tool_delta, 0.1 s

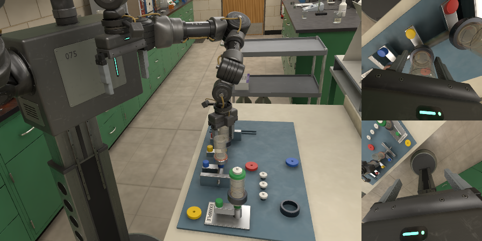R -154 244 702, 0 100 0, -62 0 -78, 110. L 115 627 1011, 0 100 0, 84 0 55, 68. Camera 738, -4 46 89, 100 9 0

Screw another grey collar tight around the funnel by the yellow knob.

R500500500500500500500 L500500500500500504484
